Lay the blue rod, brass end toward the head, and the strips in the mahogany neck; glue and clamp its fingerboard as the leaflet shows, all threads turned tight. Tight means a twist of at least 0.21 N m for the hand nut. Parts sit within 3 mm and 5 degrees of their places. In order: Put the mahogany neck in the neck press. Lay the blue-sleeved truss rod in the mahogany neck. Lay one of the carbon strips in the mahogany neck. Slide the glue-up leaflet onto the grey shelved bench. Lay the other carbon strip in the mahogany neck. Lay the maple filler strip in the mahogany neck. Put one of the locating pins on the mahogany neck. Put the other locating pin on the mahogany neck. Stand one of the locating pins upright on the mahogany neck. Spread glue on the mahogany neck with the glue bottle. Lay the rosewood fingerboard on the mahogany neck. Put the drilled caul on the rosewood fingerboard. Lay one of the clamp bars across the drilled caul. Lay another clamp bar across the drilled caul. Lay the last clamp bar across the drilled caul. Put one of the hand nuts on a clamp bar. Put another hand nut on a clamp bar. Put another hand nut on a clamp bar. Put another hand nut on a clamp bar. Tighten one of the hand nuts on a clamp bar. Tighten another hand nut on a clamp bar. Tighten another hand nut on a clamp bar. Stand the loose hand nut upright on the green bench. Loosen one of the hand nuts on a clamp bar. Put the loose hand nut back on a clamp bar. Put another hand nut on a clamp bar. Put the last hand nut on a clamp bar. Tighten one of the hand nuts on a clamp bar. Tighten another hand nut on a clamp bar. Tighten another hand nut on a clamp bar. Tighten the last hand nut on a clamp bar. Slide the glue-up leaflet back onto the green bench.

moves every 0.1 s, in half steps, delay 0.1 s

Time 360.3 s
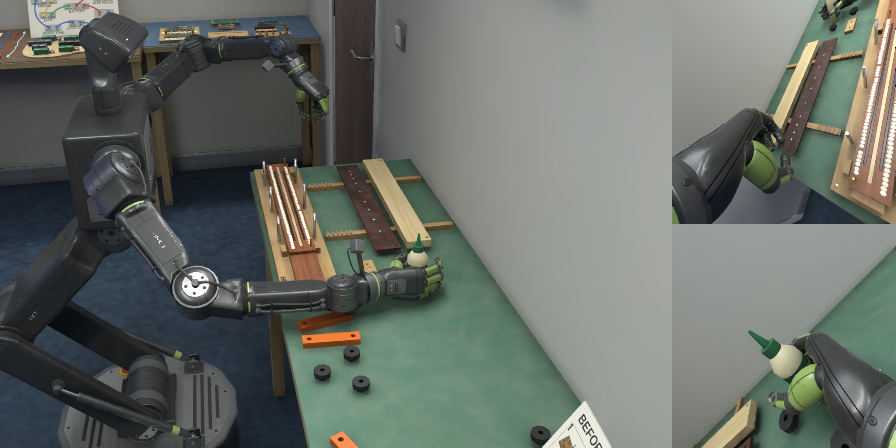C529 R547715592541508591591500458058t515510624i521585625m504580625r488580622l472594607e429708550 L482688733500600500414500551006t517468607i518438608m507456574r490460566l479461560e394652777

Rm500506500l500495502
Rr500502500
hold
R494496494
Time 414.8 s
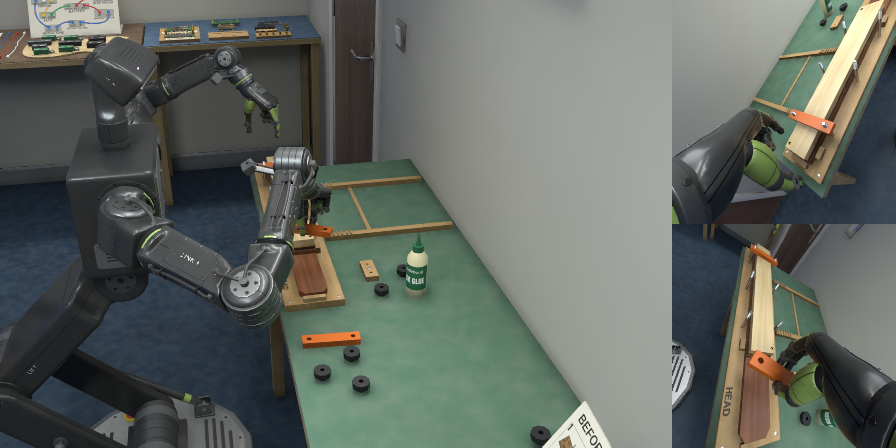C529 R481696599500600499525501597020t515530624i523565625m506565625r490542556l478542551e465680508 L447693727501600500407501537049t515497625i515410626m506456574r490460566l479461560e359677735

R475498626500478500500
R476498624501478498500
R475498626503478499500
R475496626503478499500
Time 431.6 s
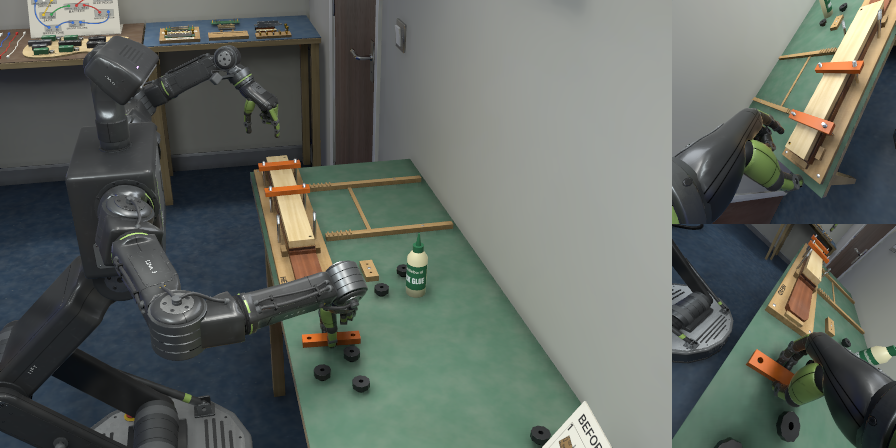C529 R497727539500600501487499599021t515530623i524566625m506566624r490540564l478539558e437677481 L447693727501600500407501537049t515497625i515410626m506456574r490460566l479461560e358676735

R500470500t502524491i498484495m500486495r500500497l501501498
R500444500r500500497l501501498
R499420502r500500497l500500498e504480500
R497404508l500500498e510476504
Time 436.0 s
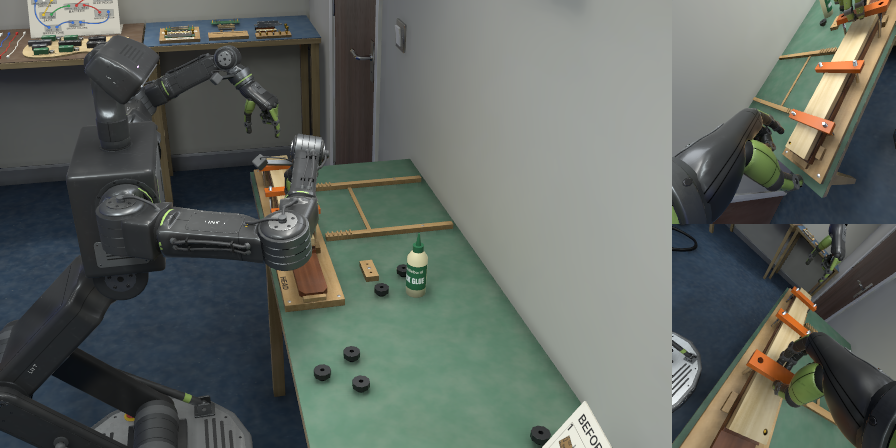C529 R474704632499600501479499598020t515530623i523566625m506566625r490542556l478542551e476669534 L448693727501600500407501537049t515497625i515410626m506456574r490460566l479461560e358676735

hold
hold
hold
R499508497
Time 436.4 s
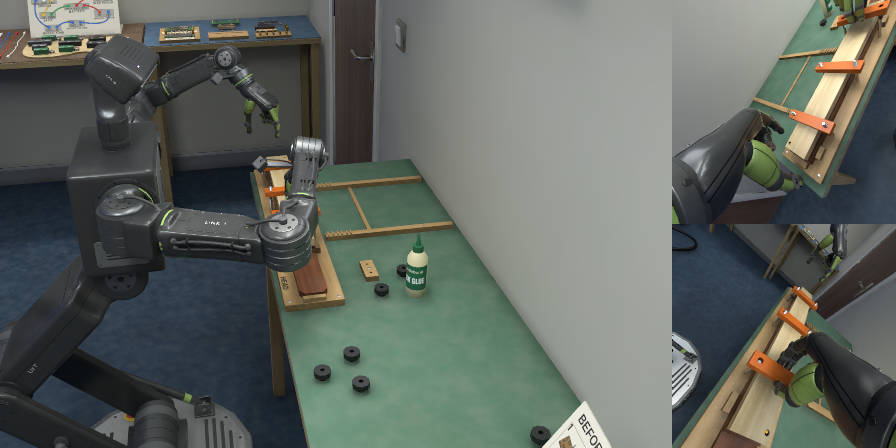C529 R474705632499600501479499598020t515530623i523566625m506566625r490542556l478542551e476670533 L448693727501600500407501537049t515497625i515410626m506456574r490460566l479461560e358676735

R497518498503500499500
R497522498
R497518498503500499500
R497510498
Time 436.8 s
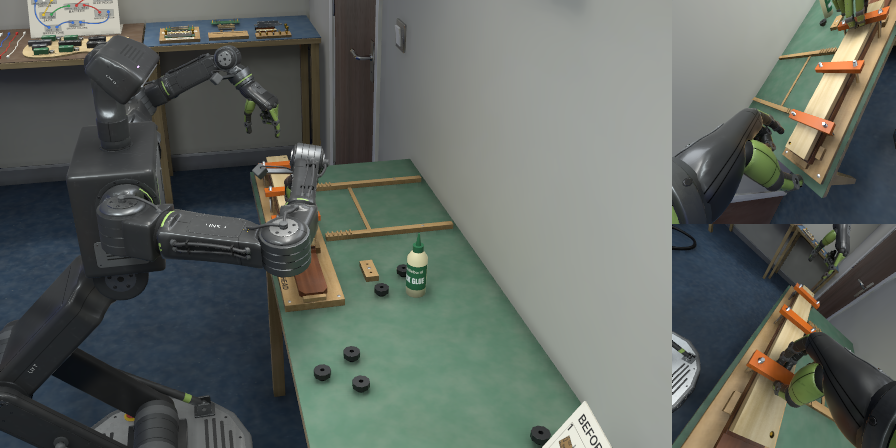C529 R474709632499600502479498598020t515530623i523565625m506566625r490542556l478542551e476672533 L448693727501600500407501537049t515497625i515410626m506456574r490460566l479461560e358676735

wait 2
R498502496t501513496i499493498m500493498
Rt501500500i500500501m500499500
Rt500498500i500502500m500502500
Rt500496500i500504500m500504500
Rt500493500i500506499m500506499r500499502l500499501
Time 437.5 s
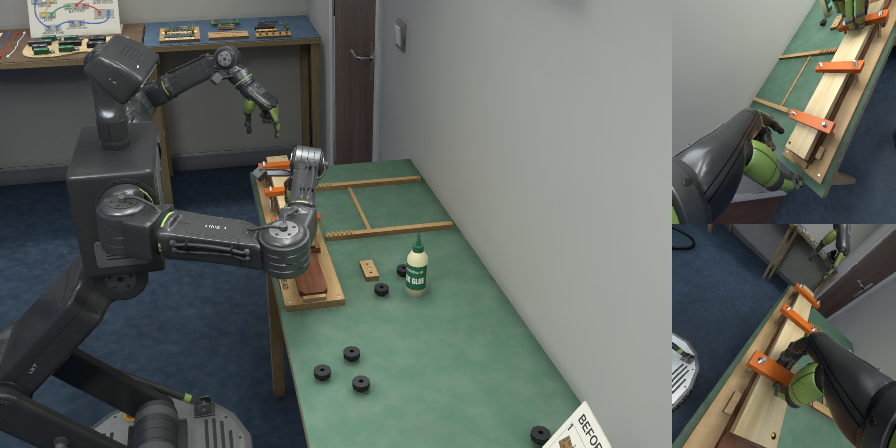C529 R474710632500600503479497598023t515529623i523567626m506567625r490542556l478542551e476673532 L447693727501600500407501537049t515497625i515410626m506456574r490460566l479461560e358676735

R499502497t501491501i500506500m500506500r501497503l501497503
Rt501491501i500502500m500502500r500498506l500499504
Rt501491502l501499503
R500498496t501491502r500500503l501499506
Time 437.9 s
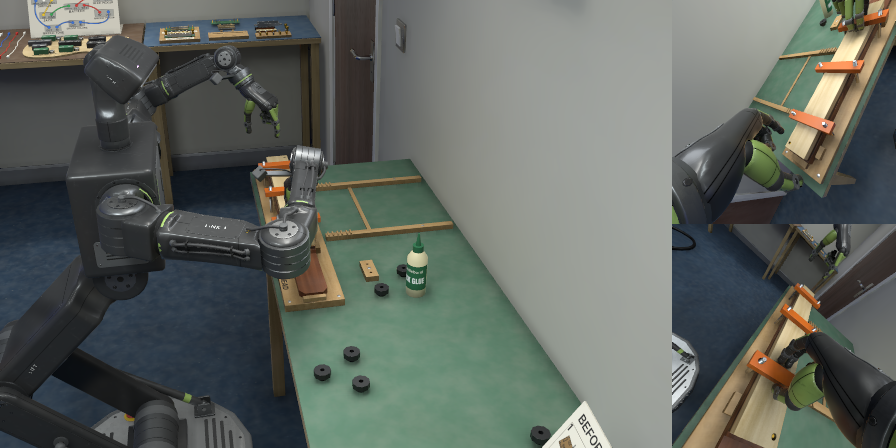C529 R474710632499600503479497598033t515525623i523573625m506573625r490540559l478540553e476673533 L447693727501600500407501537049t515497625i515410626m506456574r490460566l479461560e358676735

R500488496r500500502
R500472496r500500502e502482501
R499452497t500501500r500500502e501472503
R498450499t499504499r500500502e501472503
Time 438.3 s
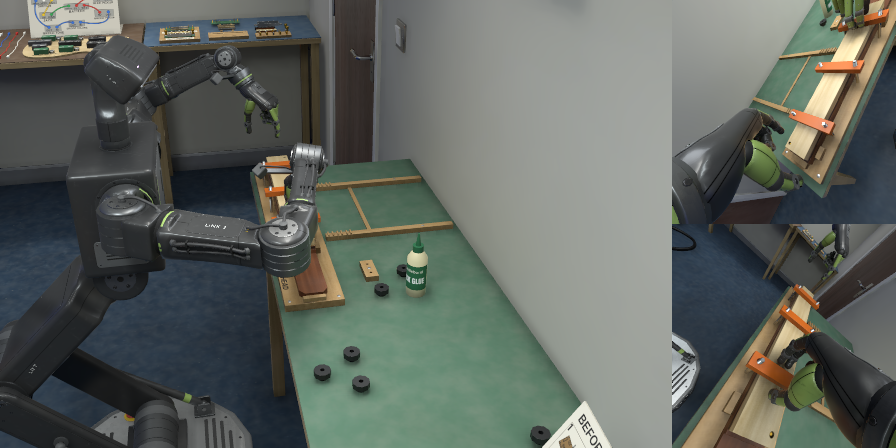C529 R474707632499600502479497598041t516516625i523572625m506572625r490540563l479539559e476671533 L448693727501600500407501537049t515497625i515410626m506456574r490460566l479461560e358676735

R498462499t499505499r500500502
R498478499
hold
R499496497
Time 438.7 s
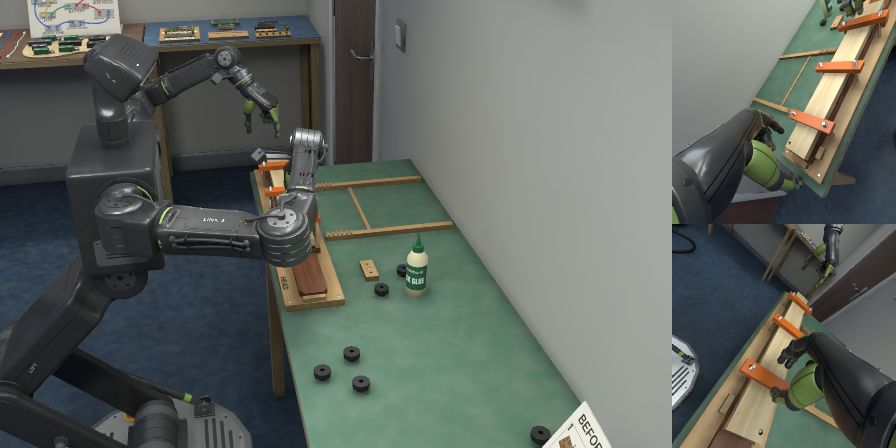C529 R474699632500600503479497598036t515521624i523572625m506572625r490540566l479539559e476667533 L447693727501600500407501537049t515497625i515410626m506456574r490460566l479461560e358676735

hold
hold
B500497502
B499489507
B499478515
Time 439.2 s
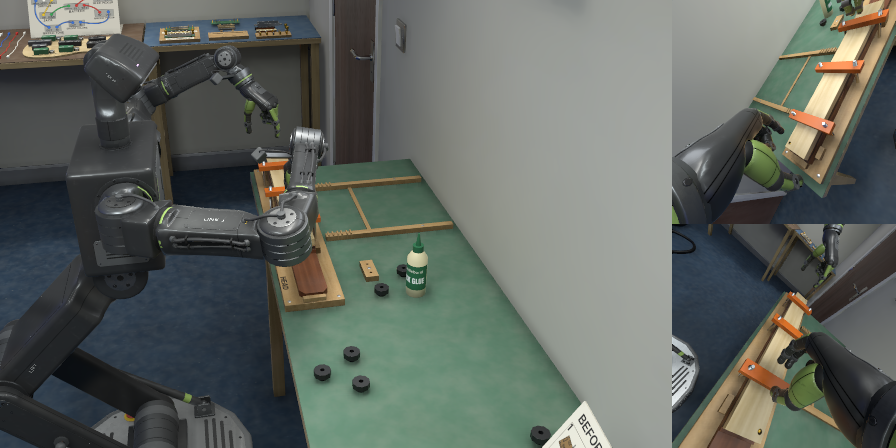C529 R474699632499600502479497598036t515521624i523572625m506572625r490540566l479539559e476667533 L447693727501600499407501537049t515497625i515410626m506456574r490460566l479461560e358676734

B499466522
B498455529
B498446534
B498440539
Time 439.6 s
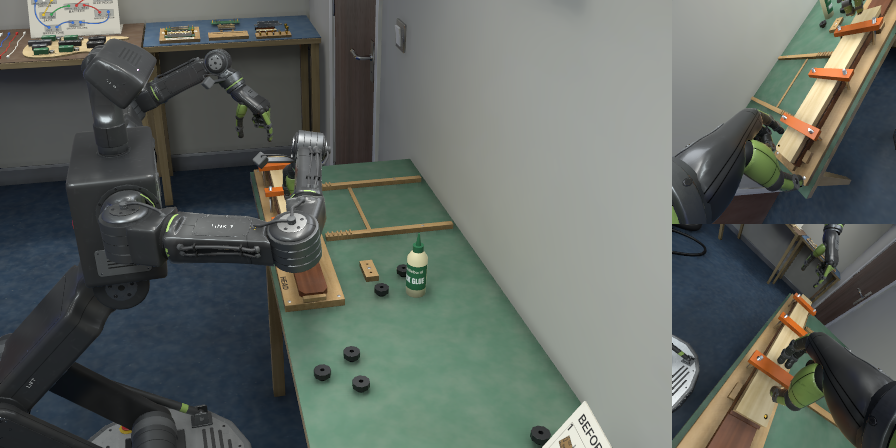C529 R474699625499600502473498596036t515521624i523572625m506572625r490540566l479539559e483667525 L442693718501600499405501531049t515497625i515410626m506456574r490460566l479461560e352675720

B499436542
B499435543
B499435542
B498438541
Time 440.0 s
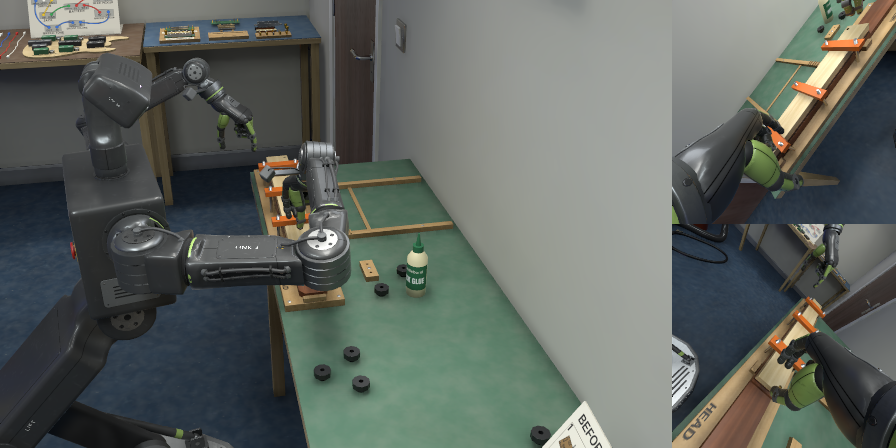C529 R476699609499600503461497592036t515521624i523572625m506572625r490540566l479539559e496667513 L432693698501600500402501520049t515497625i515410626m506456574r490460566l479461560e343676689

B498443538
B499450533
B499459526
B499470519
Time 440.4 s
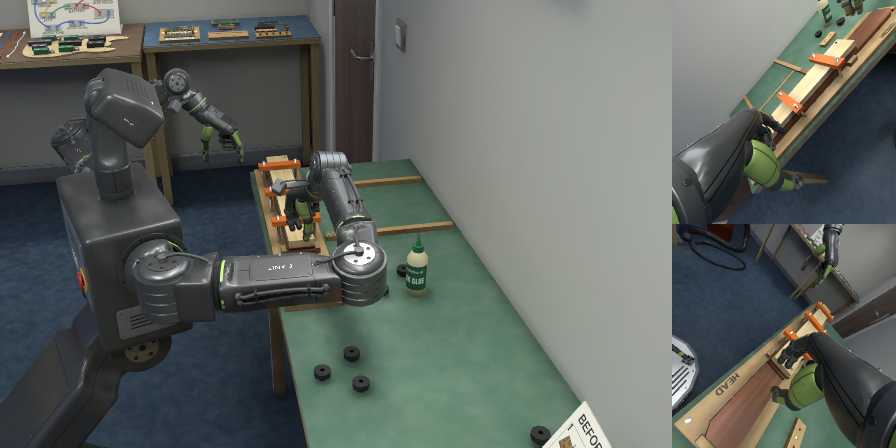C529 R479699595499600503451497587036t515521624i523572625m506572625r490540566l479539559e511667503 L426692678501600500400501508049t515497625i515410626m506456574r490460566l479461560e338676660

B499481512
hold
hold
hold
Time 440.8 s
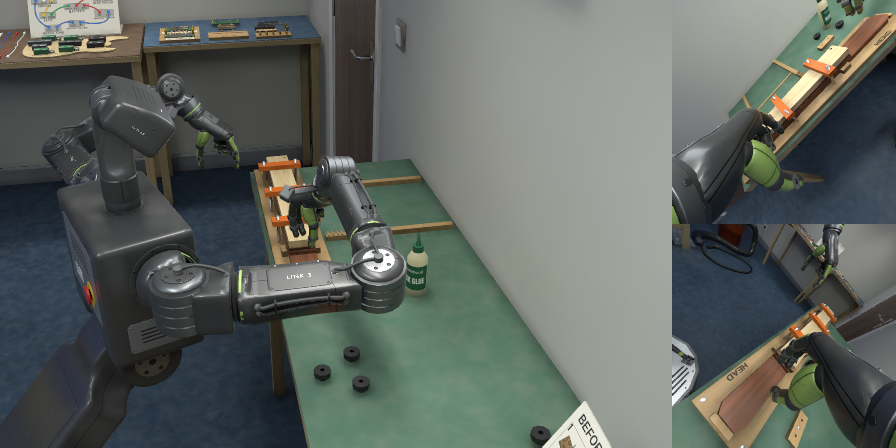C529 R482699590498600503448497585036t515521624i523572625m506572625r490540566l479539559e516667499 L425692671501600500400501504049t515497625i515410626m506456574r490460566l479461560e338676649

hold
hold
hold
hold
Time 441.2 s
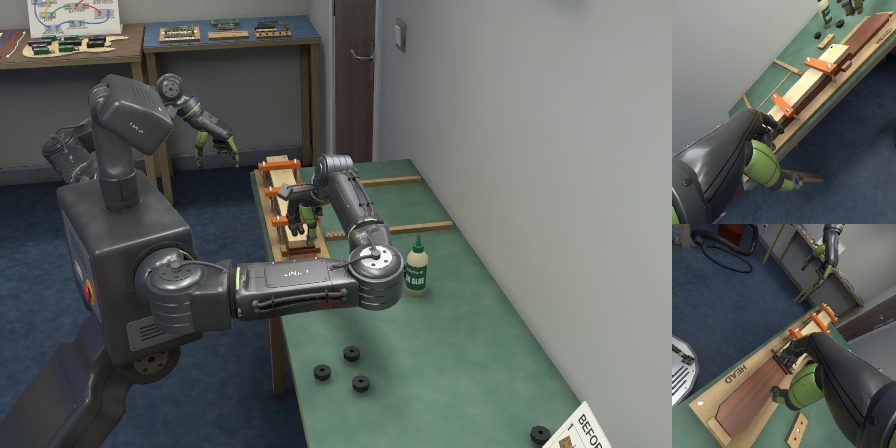C529 R481699592499600502448498585036t515521624i523572625m506572625r490540566l479539559e516667499 L424693672501600500400501504049t515497625i515410626m506456574r490460566l479461560e338676650

hold
R498496499t500498500i500502500m500502500
R500486496t500496500i500504500m500504500
R506476490500502500500
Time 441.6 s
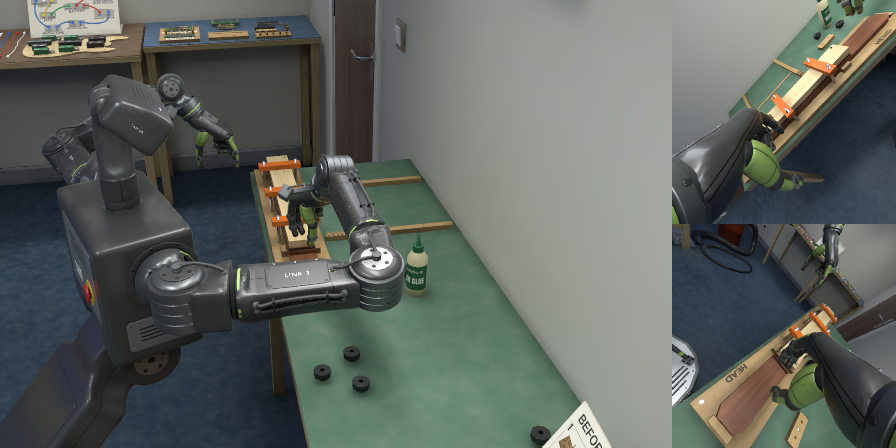C529 R481699591499600502448497585036t515521624i523572625m506572625r490540566l479539559e516667499 L424693672501600500400501504049t515497625i515410626m506456574r490460566l479461560e338676650

R526480467500508500500
R546490442500514500500
R566494418500518500500
R577496404498522499500e493502394 L500496496
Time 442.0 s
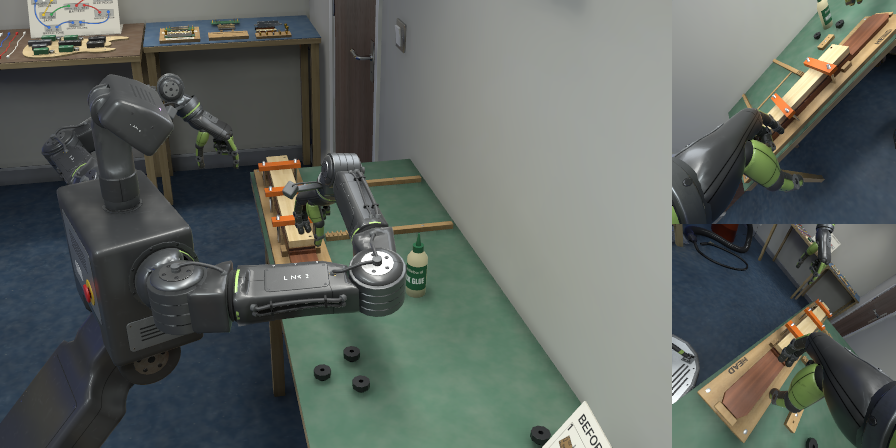C529 R487696585499600502453497588043t515518624i523576625m506576625r490540566l479539559e517666491 L424693672501600500400501504049t515497625i515410626m506456574r490460566l479461560e338676650

R583498399498524499500e486502392
R582498400497524501500e479502399
R582500400497522501500
R584500401498524499500
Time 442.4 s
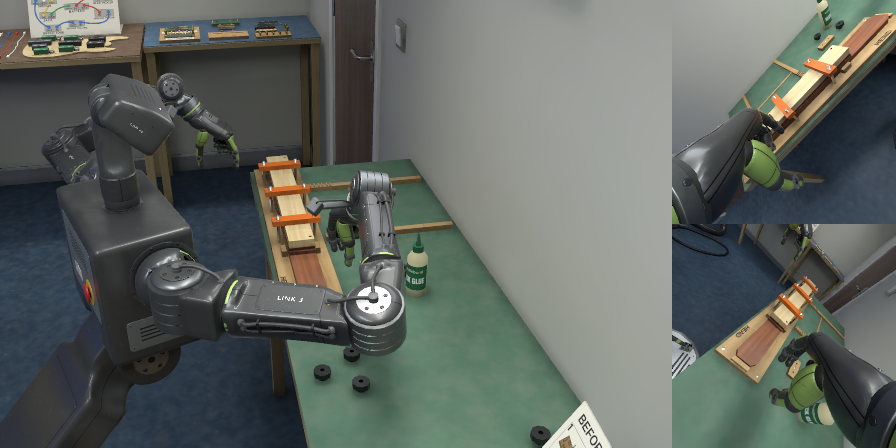C529 R504695565499600502468498595043t515517624i523576625m506576625r490540566l479539559e514667468 L424693672501600500400501504049t515497625i515410626m506456574r490460566l479461560e338675650

R584496401498524499500
R583498399496524500500
R583498399498526499500e462496436
R583498399498526499500
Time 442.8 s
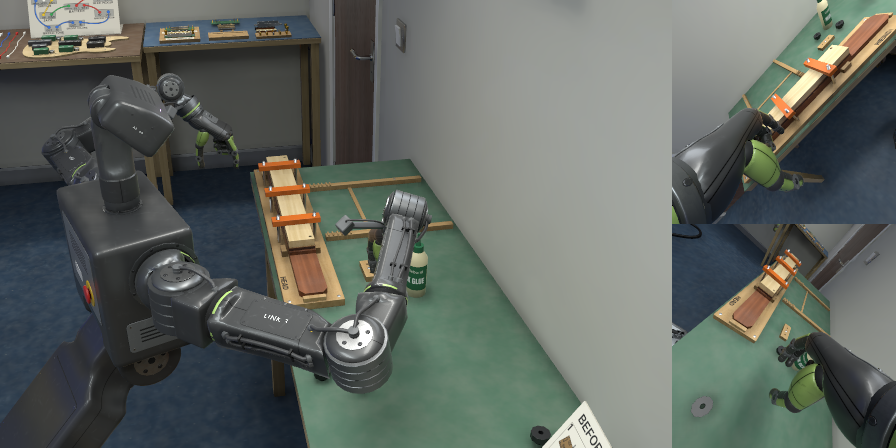C529 R523695544500600501486499599043t515517624i523576625m506576625r490540566l479539559e507669451 L424693672501600500400501504049t515497625i515410626m506456574r490460566l479461560e338676650

R585498400498526499500
R584500401498526499500
R584498401498528499500
R585498400498528499500
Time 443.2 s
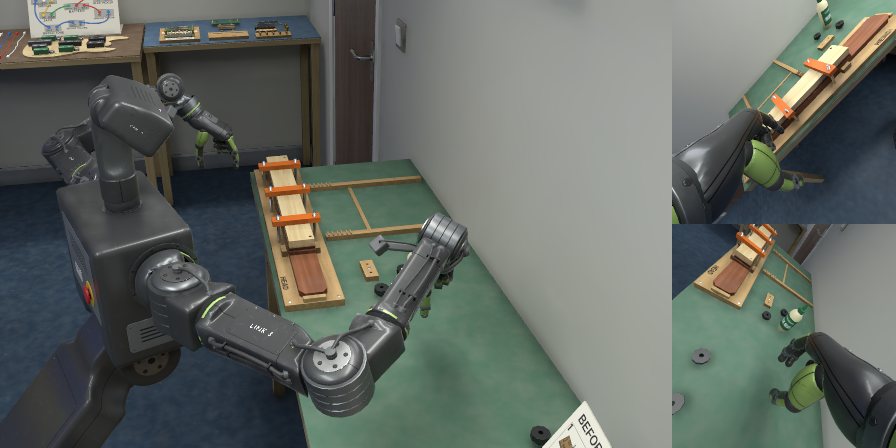C529 R541695522500600501505499600043t515517624i523576625m506576625r490540566l479539559e500669440 L424693672501600500400501504049t515497625i515410626m506456574r490460566l479461560e338676650

R585498400498528499500
R582498400500528500500
R581498402500528500500e498492499
R584498401498530499500
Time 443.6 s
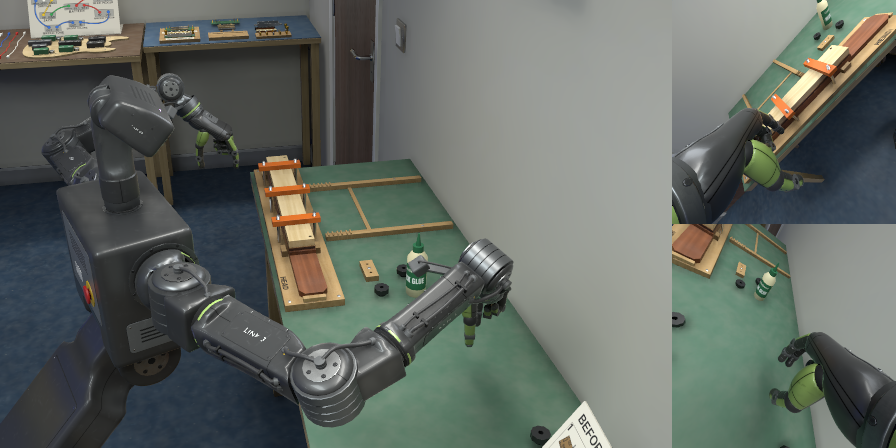C529 R560695501500600501526499596043t515517624i523576625m506576625r490540566l479539559e497669437 L424693672501600500400501504049t515497625i515410626m506456574r490460566l479461560e338676650

R585502402498530499500
R579512408498528499500
R564538425498522499500
R547568444498516499500
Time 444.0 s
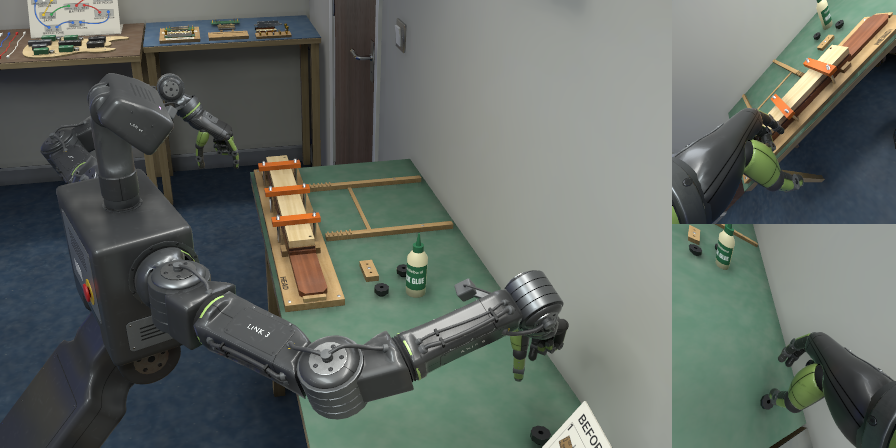C529 R578696480499600501547500588043t515517624i523576625m506576625r490540566l479539559e500668440 L424693672501600500400501504049t515497625i515410626m506456574r490460566l479461560e337675649

R525584471
R510582492
R502560501499502497500
R499536502
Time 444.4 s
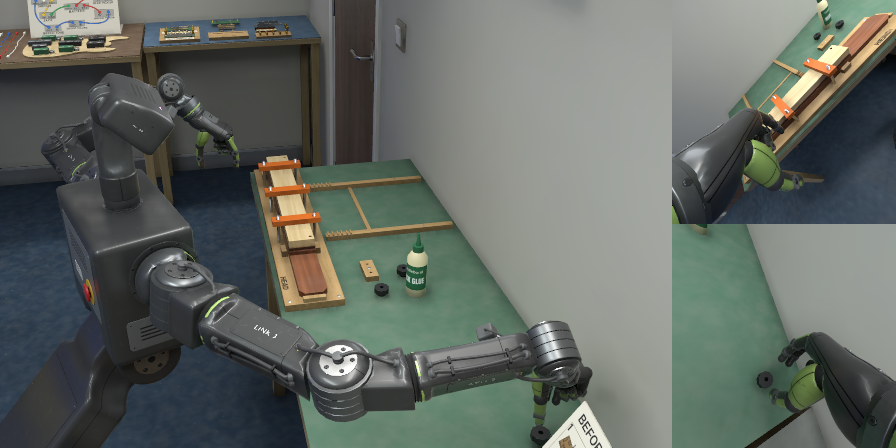C529 R585713473499600500553500585043t515517624i523576625m506576625r490540566l479539559e501672443 L425693672501600500400501504049t515497625i515410626m506456574r490460566l479461560e337675649

R497514501
hold
hold
hold
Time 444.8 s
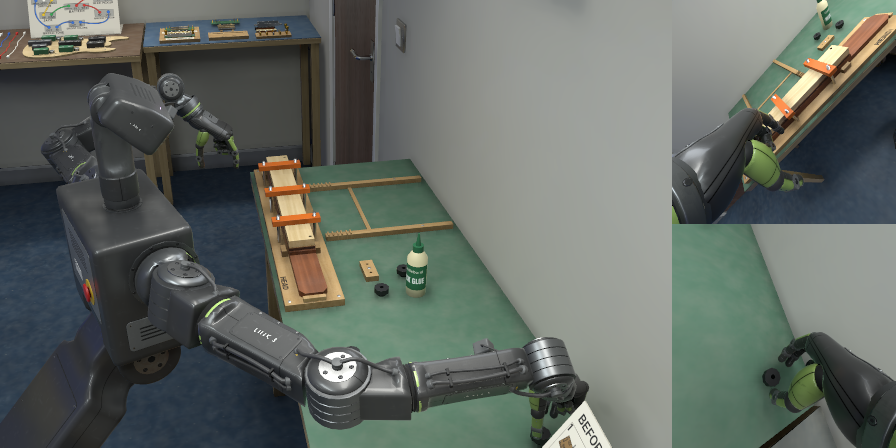C529 R585718473500600500554500584043t515517624i523576625m506576625r490540566l479539559e501674442 L424693672501600500400501504049t515497625i515410626m506456574r490460566l479461560e337675649

hold
hold
R498496503
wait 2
R500498500
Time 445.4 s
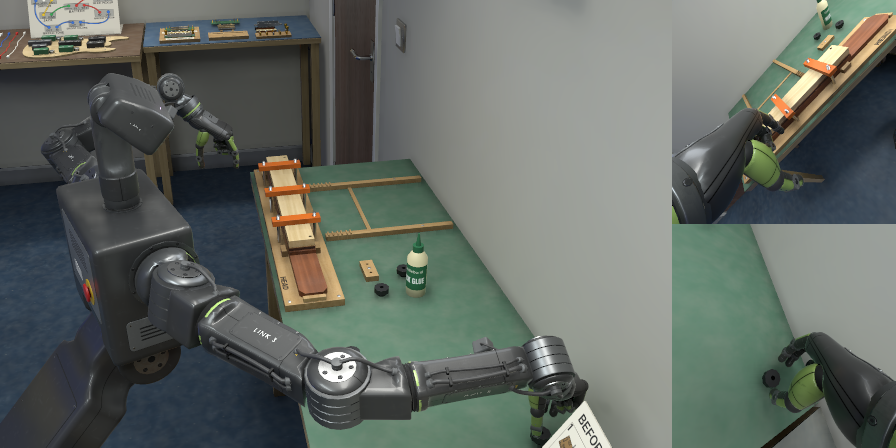C529 R585718473500600500554500584043t515517624i523576625m506576625r490540566l479539559e500674441 L424693672501600500400501504049t515497625i515410626m506456574r490460566l479461560e337675649

hold
Rt500501500
R498504499t501506500i500498500m500498500r500500499l500500499
R498514499t500501500i501500500m500501500r500501500l500501500e499498497
R498524499t500504500i500498500m500498500
R498530499t500498500i500499500m500500501r500500501l500500501
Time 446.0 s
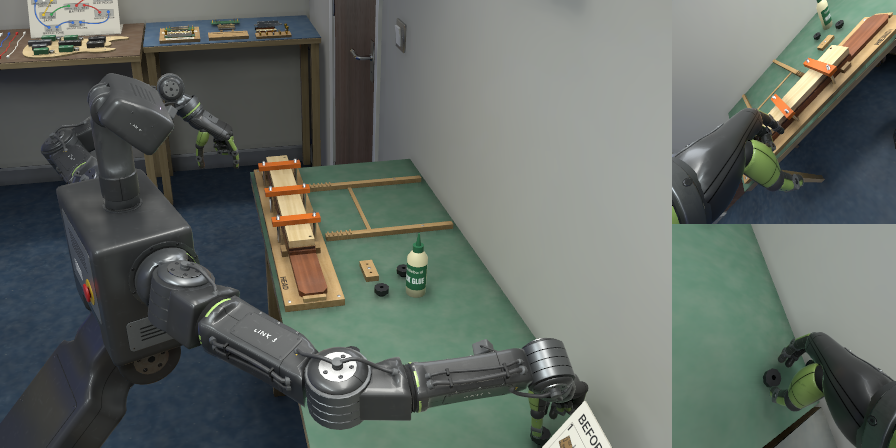C529 R585719473500600500554500584039t515521624i524575625m506575625r490540565l479539559e501674441 L424693672501600500400501504049t515497625i515410626m506456574r490460566l479461560e337675650

R498528499i500499500
R500520500500498500500i500501500
R499508502
hold
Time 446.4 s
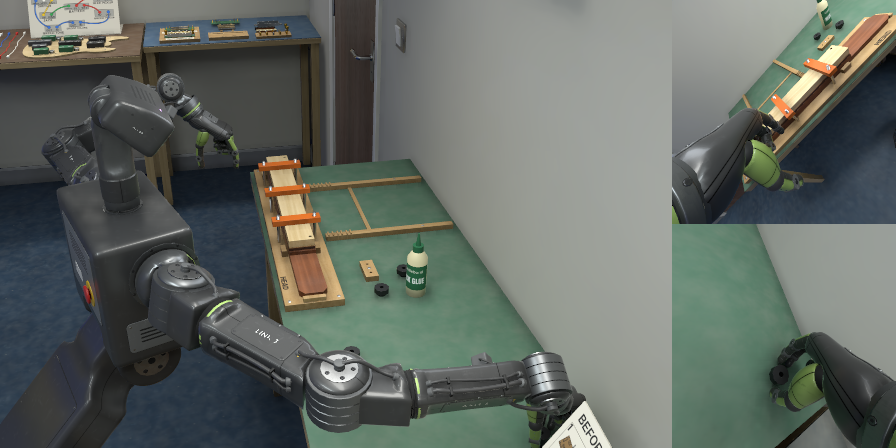C529 R585725473500600500553500585040t515519624i524574625m506575626r490540566l479539560e501676442 L424693672501600500400501504049t515497625i515410626m506456574r490460566l479461560e338676650

hold
Rt500505500i500494500m500493499
Rt500512500i500488500m500488499
Rt500506500i500494500m500495500
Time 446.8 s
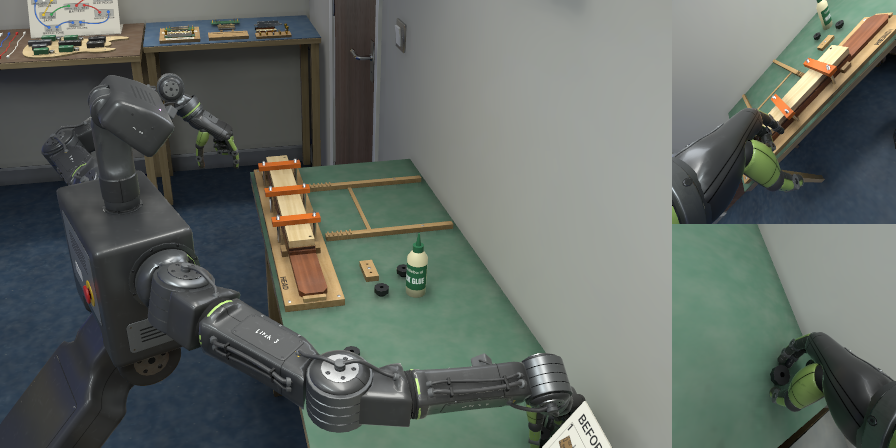C529 R585725473500600500553500585035t515521624i524572625m506571625r490540566l478539560e501676442 L424693672501600500400501504049t515497625i515410626m506456574r490460566l479461560e338676650

Rt501507499i500497499m500497499r500500499l500500499
Rt502517495i499493498m499493497r500500497l501500497
Rt503527490i498487496m499487494
Rt502526491i498487496m499487495r500500497l501501497
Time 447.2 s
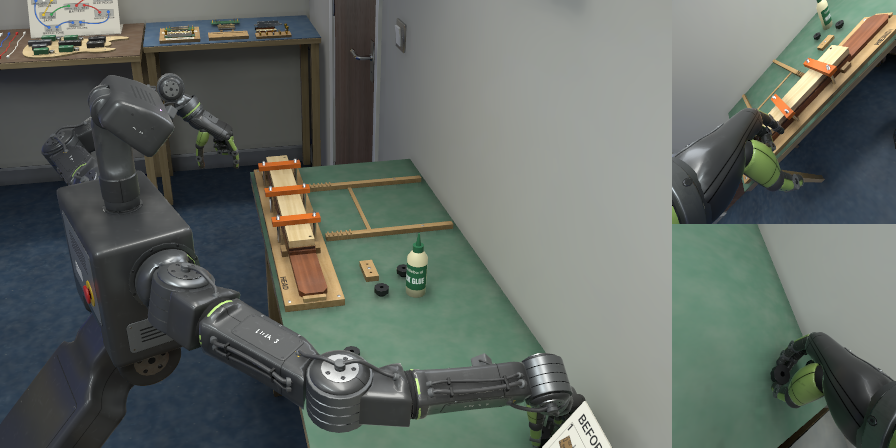C529 R585725473500600500553500585024t516528624i524567625m506567625r490540564l479539558e501676442 L424693672501600500400501504049t515497625i515410626m506456574r490460566l479461560e338676650

R498488499t502526491i498485496m500485495r500500497l501500497
R498476499r500500497l500500498
R500460500m500486495r500500497l500500498
R500450500i498487496r500500497l500500498
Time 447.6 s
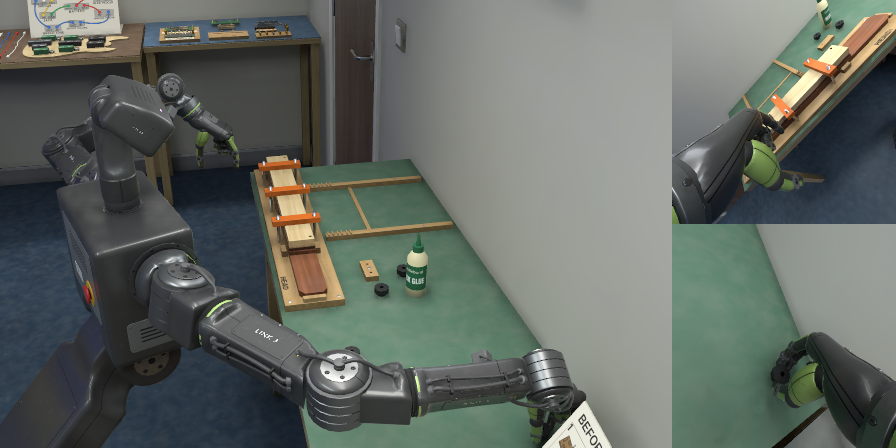C529 R585722473500600500553500585023t516528624i524566625m506566625r490540561l479539555e501675442 L424693672501600500400501504049t515497625i515410626m506456574r490460566l479461560e338676650

R499454502t501525491i498488496m500488495l500501498
R497468501t501524492r500501498l500501498
R498484499t501523492i498489496
Rm500489495r500501499l500501499
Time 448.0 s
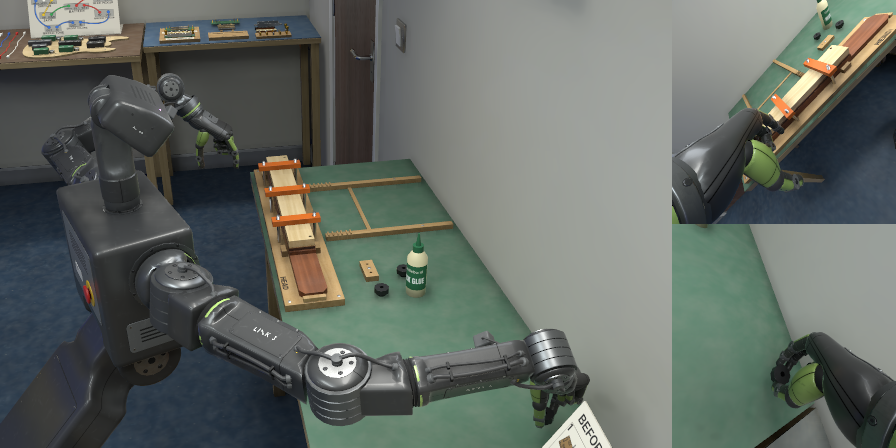C529 R585714473500600500553500585023t515528624i524566625m506566625r490540558l479540552e501673442 L424693672501600500400501504049t515497625i515410626m506456574r490460566l479461560e338676650

R500498500i498489497r500501499l500501499
hold
hold
Rt501524491i498488496m500488495r499501499
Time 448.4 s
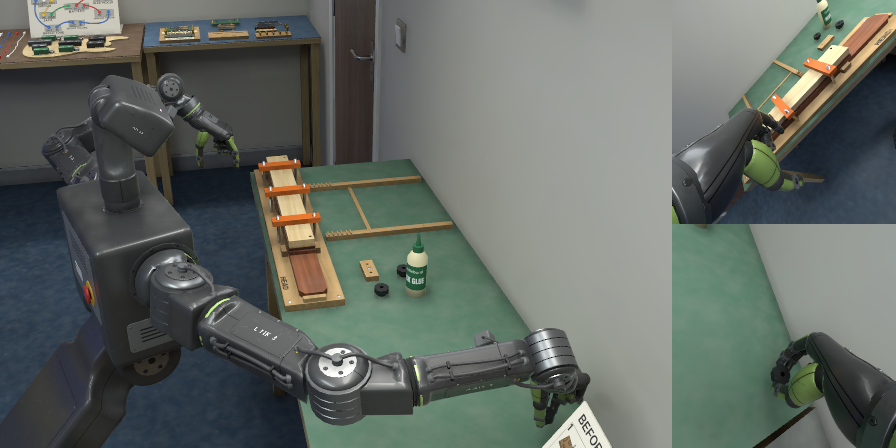C529 R585714473500600500553500585023t515528624i524566625m506566625r490541557l478541551e501673442 L424693672501600500400501504049t515497625i515410626m506456574r490460566l479461560e338676650

B500502499
B500507497
B500515495
Rt502525491m499487495r500501499 B501523492
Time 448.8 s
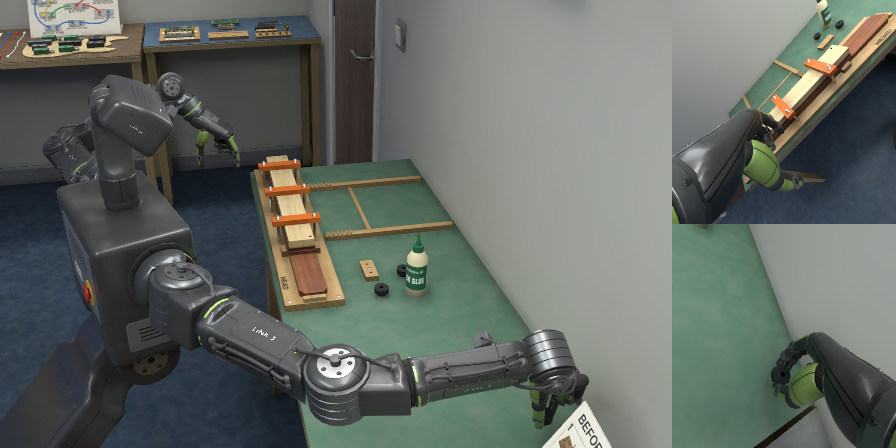C529 R584715473500600501553500585023t514528624i523566625m507566625r490542556l478541551e500673443 L425692673501600500400501505049t515497625i515410626m506456574r490460566l479461560e337676651

B501531488
B501538485
B501545483
B502550481
